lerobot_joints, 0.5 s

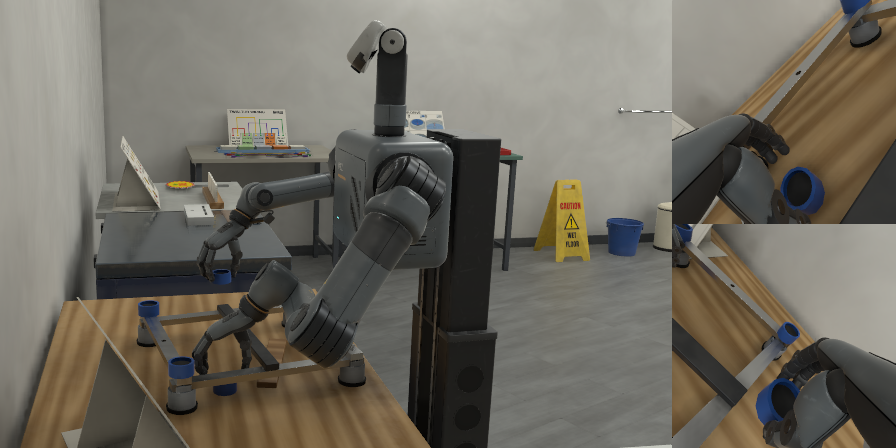R joints -55 58 30 131 74 -46 -15, 335 -461 147, 0 0 -100, 96 29 0, 44, tips 17 19 123, 27 80 125, 6 80 125, -15 73 121. L joints 37 27 -89 115 -2 -85 91, 373 -71 57, 0 0 -100, -98 18 0, 69, tips 16 -4 123, 27 -89 125, 6 -90 125, -16 -90 121. Torso joints 735. Base. Camera 546 1445 712, -25 -94 -22, -97 25 3
{"right_j1.pos": -54.7, "right_j2.pos": 58.2, "right_j3.pos": 30.3, "right_j4.pos": 130.9, "right_j5.pos": 74.0, "right_j6.pos": -45.9, "right_j7.pos": -14.8, "right_grip.pos": 46, "right_thumb_x.pos": 16.9, "right_thumb_y.pos": 18.8, "right_thumb_z.pos": 123.4, "right_index_x.pos": 26.5, "right_index_y.pos": 79.8, "right_index_z.pos": 125.0, "right_middle_x.pos": 5.6, "right_middle_y.pos": 79.6, "right_middle_z.pos": 124.8, "right_ring_x.pos": -14.9, "right_ring_y.pos": 73.3, "right_ring_z.pos": 120.7, "left_j1.pos": 37.0, "left_j2.pos": 27.2, "left_j3.pos": -89.4, "left_j4.pos": 114.7, "left_j5.pos": -1.7, "left_j6.pos": -85.0, "left_j7.pos": 91.2, "left_grip.pos": 72, "left_thumb_x.pos": 16.3, "left_thumb_y.pos": -4.0, "left_thumb_z.pos": 123.4, "left_index_x.pos": 27.4, "left_index_y.pos": -89.2, "left_index_z.pos": 125.0, "left_middle_x.pos": 5.6, "left_middle_y.pos": -90.0, "left_middle_z.pos": 124.9, "left_ring_x.pos": -16.4, "left_ring_y.pos": -89.8, "left_ring_z.pos": 121.2, "t1.pos": 735.2, "forward.pos": 0.0, "left.pos": 0.0, "turn_left.pos": 0.0}

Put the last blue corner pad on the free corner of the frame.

{"right_j1.pos": -54.7, "right_j2.pos": 58.2, "right_j3.pos": 30.3, "right_j4.pos": 130.9, "right_j5.pos": 74.0, "right_j6.pos": -45.9, "right_j7.pos": -14.8, "right_grip.pos": 30, "right_thumb_x.pos": 18.9, "right_thumb_y.pos": 35.8, "right_thumb_z.pos": 120.4, "right_index_x.pos": 25.6, "right_index_y.pos": 68.4, "right_index_z.pos": 123.8, "right_middle_x.pos": 5.6, "right_middle_y.pos": 72.4, "right_middle_z.pos": 123.6, "right_ring_x.pos": -15.2, "right_ring_y.pos": 73.2, "right_ring_z.pos": 120.7, "left_j1.pos": 35.1, "left_j2.pos": 26.4, "left_j3.pos": -91.0, "left_j4.pos": 109.7, "left_j5.pos": -4.3, "left_j6.pos": -81.1, "left_j7.pos": 92.9, "left_grip.pos": 61, "left_thumb_x.pos": 17.3, "left_thumb_y.pos": -10.0, "left_thumb_z.pos": 123.4, "left_index_x.pos": 27.4, "left_index_y.pos": -85.2, "left_index_z.pos": 125.0, "left_middle_x.pos": 5.6, "left_middle_y.pos": -85.1, "left_middle_z.pos": 124.9, "left_ring_x.pos": -16.4, "left_ring_y.pos": -84.8, "left_ring_z.pos": 121.2, "t1.pos": 735.2, "forward.pos": 0.0, "left.pos": 0.0, "turn_left.pos": 0.0}
